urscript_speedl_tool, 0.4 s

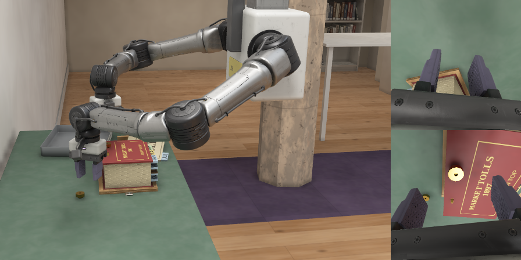R -291 542 1755, 0 100 0, 88 0 47, 94. L -298 598 1468, 0 100 1, -96 0 29, 42. Base. Camera 1519, 1 30 95, 100 -2 0

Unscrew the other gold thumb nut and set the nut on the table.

speedl(in_tool([-0.002, -0.001, 0.083, 0.02, 0.00, 0.02]), a=5) # right
rq_move(116) # right
speedl(in_tool([0.000, 0.000, 0.000, 0.00, 0.00, 0.00]), a=5) # left
rq_move(142) # left
set_base([0.000, 0.000, 0.000])
